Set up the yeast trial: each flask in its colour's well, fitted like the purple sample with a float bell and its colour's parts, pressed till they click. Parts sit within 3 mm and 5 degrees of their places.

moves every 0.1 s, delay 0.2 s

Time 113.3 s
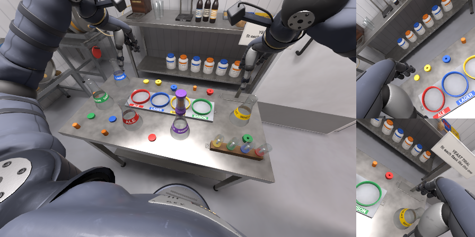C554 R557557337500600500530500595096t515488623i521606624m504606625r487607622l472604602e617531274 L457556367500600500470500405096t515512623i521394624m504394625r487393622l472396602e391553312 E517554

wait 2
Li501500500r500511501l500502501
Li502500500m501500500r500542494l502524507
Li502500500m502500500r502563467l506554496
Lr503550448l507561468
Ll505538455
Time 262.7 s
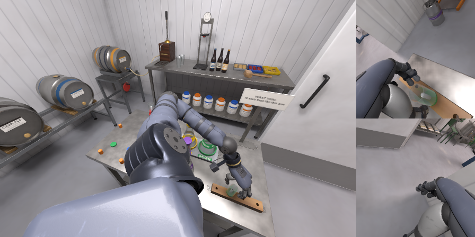C541 R626587200500600500597500526096t515488623i521606624m504606625r487607622l472604602e579553117 L566648300500600500437500578046t515483624i524421625m506423625r490460566l479461559e492574365 E575541

L500502500t500501500i500501500m501500500
Lt501496498i499500499m500500499r500500499
Lt501490497i499501498m500502498r500500497l501500497
Lt501489498i499503499
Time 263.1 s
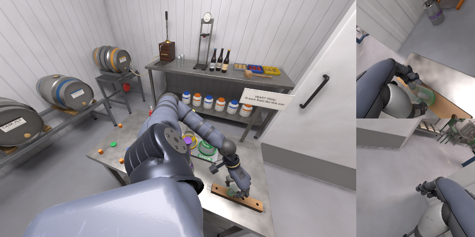C541 R626587200500600500597500526096t515488623i521606624m504606625r487607622l472604602e579553117 L566650300500600500437500578032t515478625i524431626m506431626r490460566l478461559e493575365 E575541

Li499505499m500505498r500500497
L500498500r500500497l501500498
L500490500i500506499m500506499r500500497l500500498
L500481500t500490498r500500497l500500498
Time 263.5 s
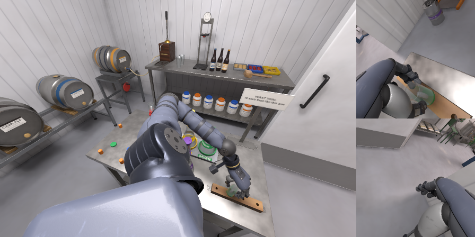C541 R626587200500600500597500526096t515488623i521606624m504606625r487607622l472604602e579553117 L566650300500600500437500578031t515476624i523430625m506430625r490460563l479461556e493575365 E575541

L500475501500499500500r500500497l500500498
L499471503500497500500
L496467513500492500500t501492498i499504499m500505498r500499498l500499498
L492466525500487500500t501493499i499503500m500504499
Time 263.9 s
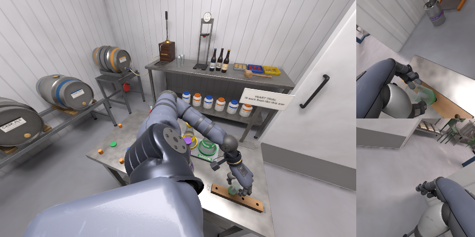C541 R626587200500600500597500526096t515488623i521606624m504606625r487607622l472604602e579553117 L566642300500600500436500577030t515476624i524431625m506430625r490460559l479460554e491573365 E575541

L489465535499483500500
L488465540499482500500r499499499l500499499
L488466543500482501500
L490466544500482501500e461470490
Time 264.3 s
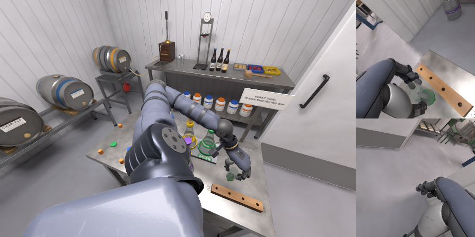C541 R626587200500600500597500526096t515488623i521606624m504606625r487607622l472604602e579553117 L562627311500600500422501563031t515476624i524431626m506430625r490459558l479459552e480561366 E575541

L491466544500482500500r500498499
L491466544500482500500
L490467544500481501500
L491467545500481500500
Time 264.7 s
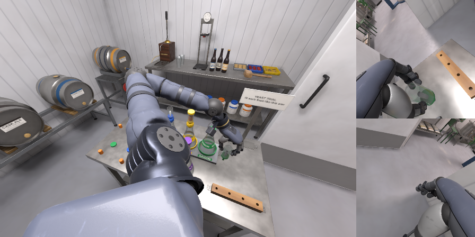C541 R626588200500600500597500526096t515488623i521606624m504606625r487607622l472604602e579553117 L558613330500600499408500540031t515476624i524431626m506430625r490458557l478459551e464547362 E575541

L492469546501481500500
L492471547501481500500
L492474546500482500500
L492478543500484500500
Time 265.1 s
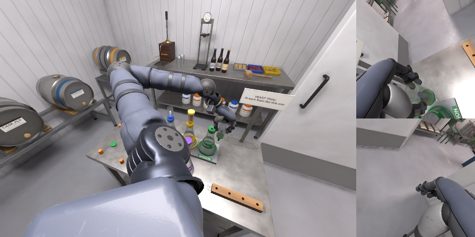C541 R626587200500600500597500526096t515488623i521606624m504606625r487607622l472604602e579553117 L554599349500600500401500513031t515476624i524431626m506430625r490457556l478459551e453540356 E575541

L494486533500488501500
L496493522500493501500
L498499511500497500500
L500500504501499500500
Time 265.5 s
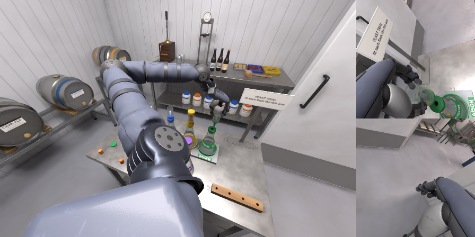C541 R626587200500600500597500526096t515488623i521606624m504606625r487607622l472604602e579553117 L552591366500600499400500492031t515476624i524431626m506430625r490457556l478459551e449538353 E575541

hold
hold
L500507498t500492498
L500513498t500491498i500504499m500505498
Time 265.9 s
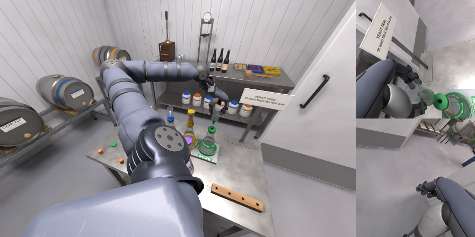C541 R626588200500600500597500526096t515488623i521606624m504606625r487607622l472604602e579553117 L551591368500600500401500490031t515476624i524431626m506430625r490457556l478459551e449538353 E575541

L500516499t500489498i500506499m500507498
L500516500t500488498
L500514500t501487497i499506499
L500511500t501488497
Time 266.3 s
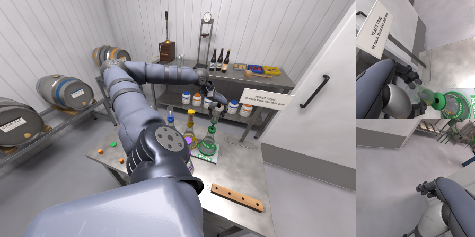C541 R626587200500600500597500526096t515488623i521606624m504606625r487607622l472604602e579553117 L551596367500600500400500490030t515476624i524431626m506431625r490457556l478459551e450537353 E575541

L500511499t501490498i499504499m499506498
L500512499t501488498i499506499m499507498
L500511500t502478494i499510497m499512496r500500501l500500501
L500510500t504468489i498515495m500516494
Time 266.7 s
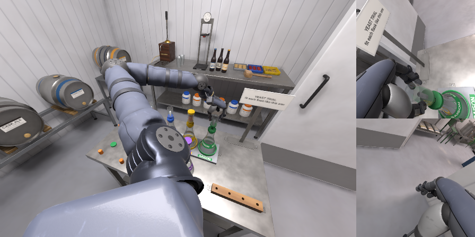C541 R626587200500600500597500526096t515488623i521606624m504606625r487607622l472604602e579553117 L551602367500600500400500490030t515476624i524431626m506431625r490457556l478459551e450538354 E575541

L500509500r500500499
L499508500t504468489i498515496m500516494r500500499l501500499
L499510500t504466487i498516495m499517493
L499514501t505462484i497518494m499519492
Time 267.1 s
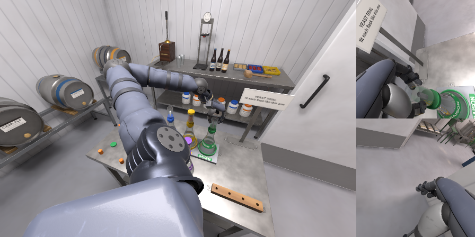C541 R626587200500600500597500526096t515488623i521606624m504606625r487607622l472604602e579553117 L552605367500600500401500490028t515475624i524433625m506431625r490457557l478459552e451538355 E575541

L499517501t505458481i497520493m499521491
L499520502t506457480i496522492m499522491
L498521502
L498520502m500521492
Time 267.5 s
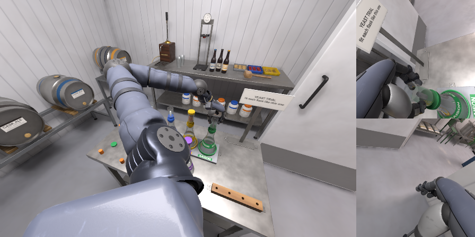C541 R626588201500600500597500526096t515488623i521606624m504606625r487607622l472604602e580553118 L552606368501600501401502490027t515475624i525433625m506432624r490457556l479459551e452538356 E575541

L498520503
L498519503
L498515502e502506502
L499510502t504466488i498516496m500516495
L499507502t501488498i499506499m500506499
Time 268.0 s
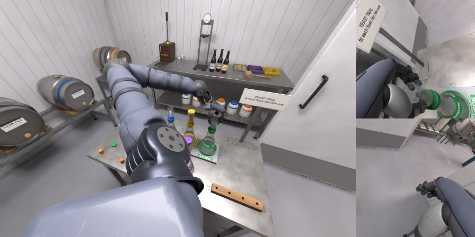C541 R626588201500600500597500526096t515488623i521606624m504606625r487607622l472604602e580553118 L552607368502600501401502490027t515476624i523434624m505433624r490457556l479459551e452538356 E575541

L499504501t500501500i500499500m500499500
L499503501t500502500i500498500m500498500
Lt500502499i500497500m500497500
Lt500503499i500496500m500496500
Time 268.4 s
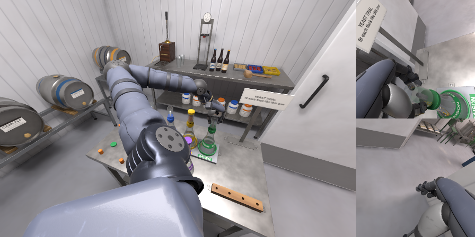C541 R626587200500600500597500526096t515488623i521606624m504606625r487607622l472604602e579553117 L552606367501600500400501490030t515478625i523433625m505432624r490457556l479459551e451539355 E575541

Lt500507499i500491500m500492500r500501502l500500503
Lt500505500m501494501r500502506l500501503
Lt500502501i500497501m501498501r500502506l501502506
L500499499t500504501i500496501m501496501r500500502l500502504
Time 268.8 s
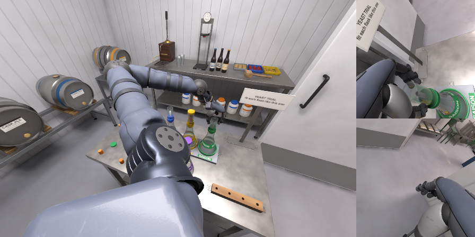C541 R626587200500600500597500526096t515488623i521606624m504606625r487607622l472604602e579553117 L551607367500600500400500490040t515482624i523427625m505426624r490458557l478459552e451539355 E575541

L500491500t500504500i500495500m500494500r500501503l500500503
L500481500t500504500r500501503l500500502
L500468500
L500461500r500500502l500500501
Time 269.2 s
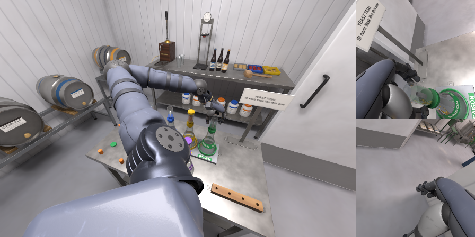C541 R626587200500600500597500526096t515488623i521606624m504606625r487607622l472604602e579553117 L551606367500600500400500490051t515487624i523420626m506420625r490459562l478461557e451539355 E575541

L500463500l500500501
L500471500
L500484500
L500495500
